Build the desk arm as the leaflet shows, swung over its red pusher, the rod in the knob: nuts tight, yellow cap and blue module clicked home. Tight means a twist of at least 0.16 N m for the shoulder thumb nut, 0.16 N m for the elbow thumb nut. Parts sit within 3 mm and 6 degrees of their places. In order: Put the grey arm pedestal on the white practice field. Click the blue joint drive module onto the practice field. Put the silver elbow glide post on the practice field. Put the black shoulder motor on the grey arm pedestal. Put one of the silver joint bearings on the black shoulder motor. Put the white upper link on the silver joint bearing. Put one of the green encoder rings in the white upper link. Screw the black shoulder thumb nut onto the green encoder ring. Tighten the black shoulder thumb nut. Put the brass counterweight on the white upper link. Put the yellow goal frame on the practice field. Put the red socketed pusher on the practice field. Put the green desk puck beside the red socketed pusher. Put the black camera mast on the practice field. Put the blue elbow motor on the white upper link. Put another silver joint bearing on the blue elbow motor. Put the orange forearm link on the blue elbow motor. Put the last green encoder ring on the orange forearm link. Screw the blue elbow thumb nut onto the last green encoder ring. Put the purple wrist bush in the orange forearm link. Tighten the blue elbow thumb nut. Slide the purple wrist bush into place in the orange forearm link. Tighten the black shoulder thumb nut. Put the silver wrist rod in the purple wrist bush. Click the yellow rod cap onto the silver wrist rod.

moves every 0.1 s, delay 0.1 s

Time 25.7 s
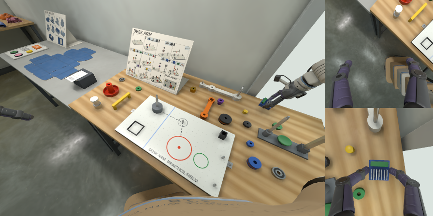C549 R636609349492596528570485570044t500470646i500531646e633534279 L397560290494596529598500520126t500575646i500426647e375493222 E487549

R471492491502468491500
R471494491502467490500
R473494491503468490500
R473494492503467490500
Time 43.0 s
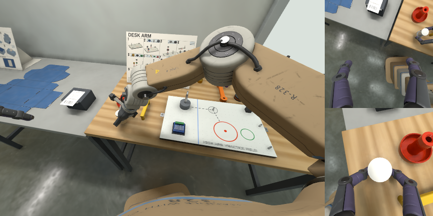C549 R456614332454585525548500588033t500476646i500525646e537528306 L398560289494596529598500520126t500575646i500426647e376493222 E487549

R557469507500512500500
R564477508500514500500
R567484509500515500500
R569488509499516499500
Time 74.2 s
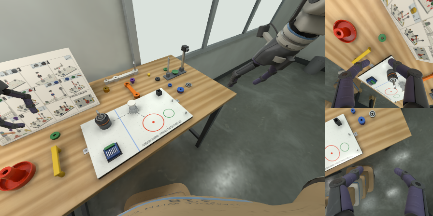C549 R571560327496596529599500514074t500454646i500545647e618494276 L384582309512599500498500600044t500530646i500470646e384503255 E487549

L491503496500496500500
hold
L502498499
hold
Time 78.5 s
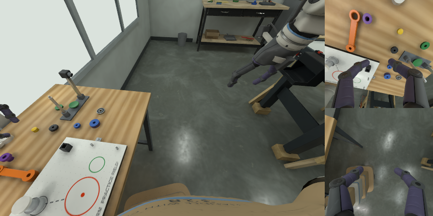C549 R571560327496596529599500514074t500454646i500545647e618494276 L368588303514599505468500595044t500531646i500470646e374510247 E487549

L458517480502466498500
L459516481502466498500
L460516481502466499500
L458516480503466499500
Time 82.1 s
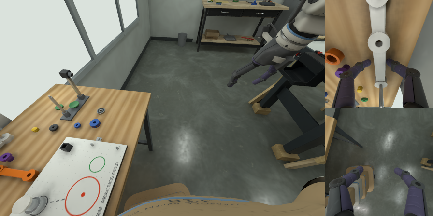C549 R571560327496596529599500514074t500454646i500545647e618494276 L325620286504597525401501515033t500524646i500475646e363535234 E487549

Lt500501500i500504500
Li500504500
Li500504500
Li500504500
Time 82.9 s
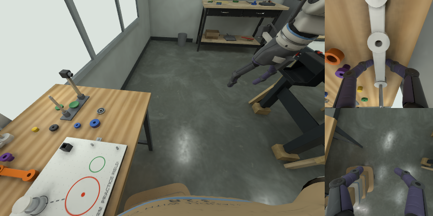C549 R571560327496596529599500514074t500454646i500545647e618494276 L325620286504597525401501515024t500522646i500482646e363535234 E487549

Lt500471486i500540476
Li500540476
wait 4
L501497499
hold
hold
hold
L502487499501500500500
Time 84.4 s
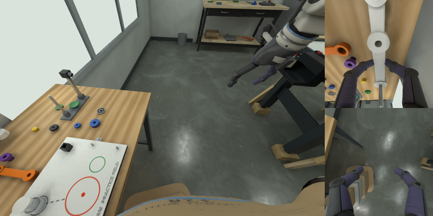C549 R571560327496596529599500514074t500454646i500545647e618494276 L329610287505596527402500519021t500521645i500483645e362531230 E487549

L552472509500512500500
L559478511500514500500
L560482511500515499500
L561486512499516499500
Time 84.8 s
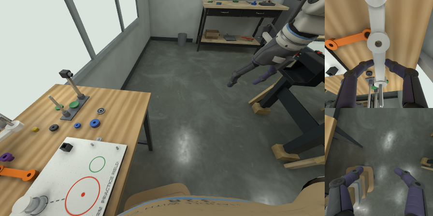C549 R571560327496596529599500514074t500454646i500545647e618494277 L350599291509596526407499536021t500521645i500483645e361528223 E487549

L561488512499516499500e503490512
L562491512500516499500e504490515
L563492512500515499500e505489518
L562494511500513498500
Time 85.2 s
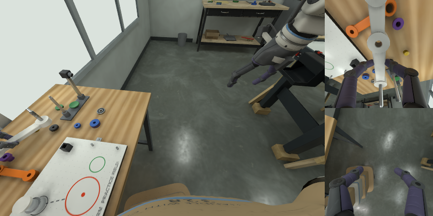C549 R571560327496596529599500514074t500454646i500545647e618494277 L378595296514596522419499558021t500521645i500483645e363524228 E487549

L558494511500512498500
L548496509500509499500
L536498506500506499500
L520499502
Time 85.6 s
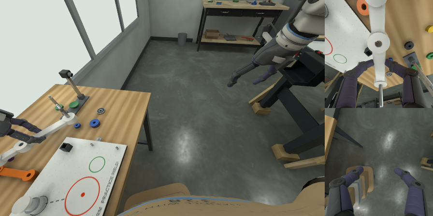C549 R571560327496596529599500514074t500454646i500545647e618494276 L396594300517596520426499568021t500521645i500483645e365521235 E487549

hold
hold
hold
hold
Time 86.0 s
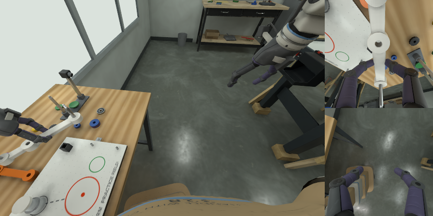C549 R571560327496596529599500514074t500454646i500545647e618494276 L399594300519596520427500569021t500521645i500483645e366521237 E487549

hold
hold
L500499499
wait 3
B500500501
B500500507
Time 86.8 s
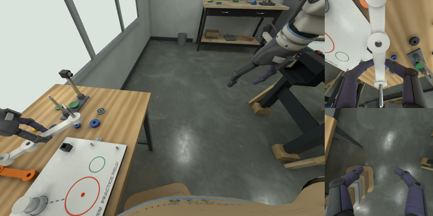C549 R571560327496596529599500514074t500454646i500545647e618494276 L399594300519596520427500569021t500521645i500483645e366521237 E487549

B500500516
B500499525
B499499534
B499499541
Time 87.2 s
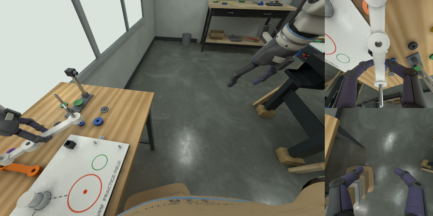C549 R571560327496596529599500514074t500454646i500545647e618494276 L399594300519596520427500569021t500521645i500483645e366521237 E487549

B499499549
B499499556
B498499564
B498499569
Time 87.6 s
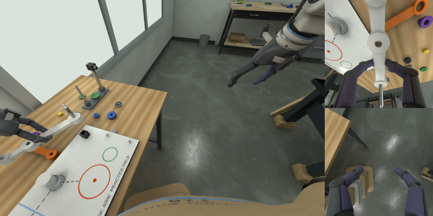C549 R571560327496596529599500514074t500454646i500545647e618494276 L399594300519596520427500569021t500521645i500483645e366521237 E487549

B498499572
B498499579
B498498580
B498498584
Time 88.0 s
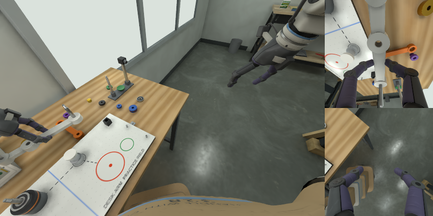C549 R571560327496596529599500514074t500454646i500545647e618494276 L399594300519596520427500569021t500521645i500483645e366521237 E487549

B498498586
B498499585
B498499586
B499498582
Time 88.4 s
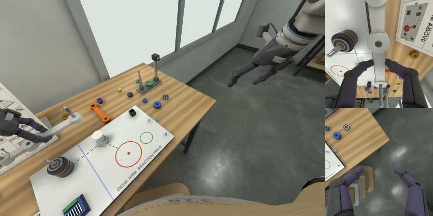C549 R571560327496596529599500514074t500454646i500545647e618494276 L399594300519596520427500569021t500521645i500483645e366521237 E487549

B499498581
B498499578
B498499573
B498498569
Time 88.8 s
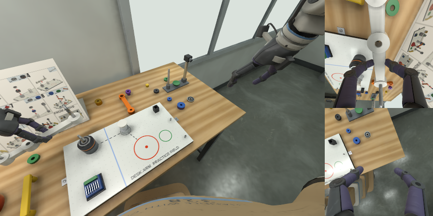C549 R571560327496596529599500514074t500454646i500545647e618494276 L399594300519596520427500569021t500521645i500483645e366521236 E487549

B498499563
B499499556
B499499550
B499499543
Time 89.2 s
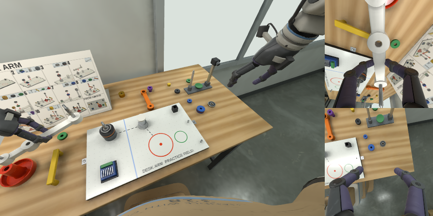C549 R571560327496596529599500514074t500454646i500545647e618494277 L399594300519596520427500569021t500521645i500483645e366521237 E487549

B499499535
B499500526
B500500518
B500500509
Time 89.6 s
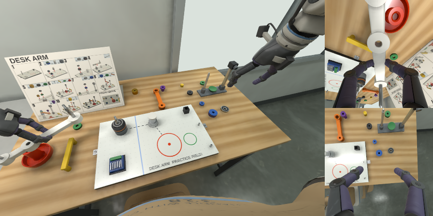C549 R571560327496596529599500514074t500454646i500545647e618494276 L399594300519596520427500569021t500521645i500483645e366521237 E487549

hold
hold
L509490500500502500500
L519482503500504500500
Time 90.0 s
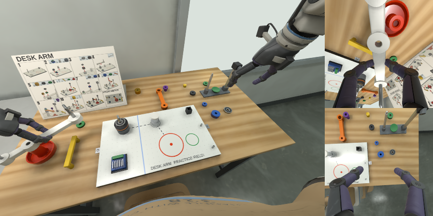C549 R571560327496596529599500514074t500454646i500545647e618494276 L399594300519596520427500569021t500521645i500483645e366521237 E487549

L535478507500507500500
L550478510500511500500
L559481512500514500500
L561485512500515500500e530482538
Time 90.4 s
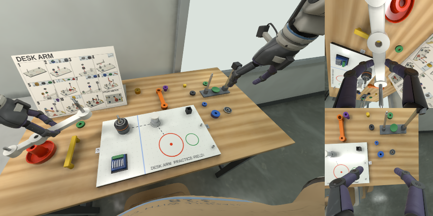C549 R571560327496596529599500514074t500454646i500545647e618494276 L413587303521596518435500576021t500521645i500483645e371516245 E487549

L562488512500516500500e535484539
L562490512500516500500e539487538
L562493512500516500500e541491536
L563495512500516499500e545493534
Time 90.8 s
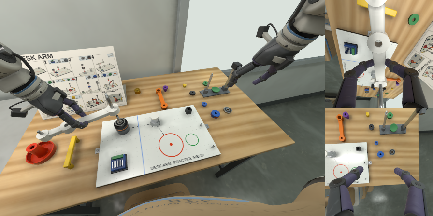C549 R571560327496596529599500514074t500454646i500545647e618494276 L438582308523597513453500588021t500521645i500483645e385509260 E487549

L561498512500514499500
L555503511501512499500
L541508508501509500500
L525510504501505500500
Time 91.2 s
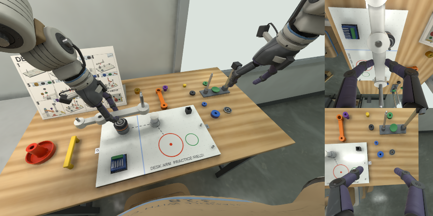C549 R571560327496596529599500513074t500454646i500545647e617494276 L464582313525596507473500596021t500521645i500483645e404507273 E487549

L511507501
hold
hold
hold
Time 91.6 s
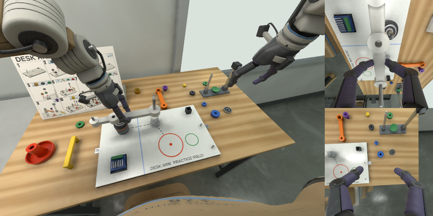C549 R571560327496596529599500514074t500454646i500545647e617494276 L471585314525597506477500597021t500521645i500483645e410509276 E487549

hold
hold
hold
hold
hold
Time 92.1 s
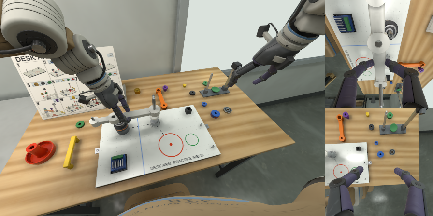C549 R571560327496596529599500514074t500454646i500545647e617494276 L471585314526596506477500597021t500521645i500483645e410509276 E487549

L498499498
L497499497
hold
hold
hold
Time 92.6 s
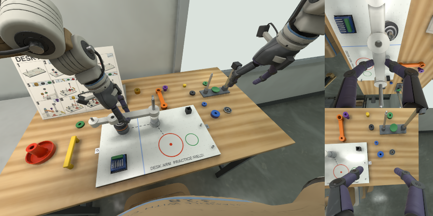C549 R571560327496596529599500514074t500454646i500545647e617494276 L471586314526596506477500597021t500521645i500483645e409509276 E487549

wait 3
L498498506
L497499514500501499500
L497501517
L497504517
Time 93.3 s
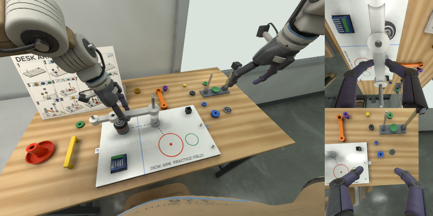C549 R571560327496596529599500514074t500454646i500545647e617494276 L470586317526596506478500597021t500521645i500483645e411509277 E487549

L498507511501500499500
L499508504
L499509500501500497500
L499509498501500496500
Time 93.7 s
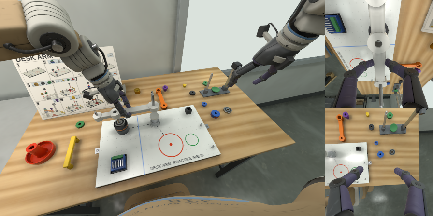C549 R571560327496596529599500514074t500454646i500545647e617494276 L470589322527596506478500598021t500521645i500483645e413512278 E487549

L498508498502500497500
L499509498501500498500
L499510499
L499511499
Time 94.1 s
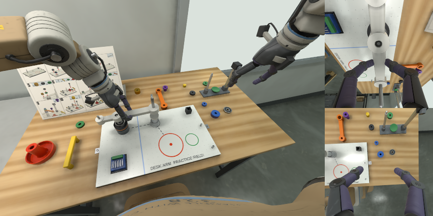C549 R571560327496596529599500514074t500454646i500545647e617494276 L470593322531595507478500598021t500521645i500483645e409516279 E487549

L499511499
L499509499
L499508498
L499506498
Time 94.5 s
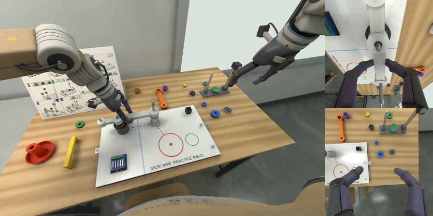C549 R571560327496596529599500514074t500454646i500545647e617494276 L470598322531595507478500598021t500521645i500483645e409519280 E487549

hold
hold
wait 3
L499500499t500485495i500522491
Lt500501500i500501500
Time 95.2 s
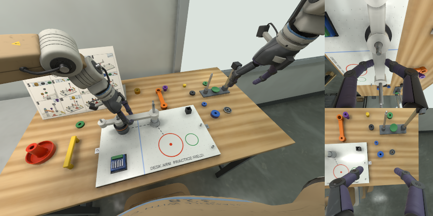C549 R571560327496596529599500514074t500454646i500545647e617494276 L470600322531595507478500598021t500521645i500483645e409520280 E487549

Lt500502500i500498500
Lt500504500i500496500
Lt500508500i500490500
Lt500509501i500489501
Lt500505501
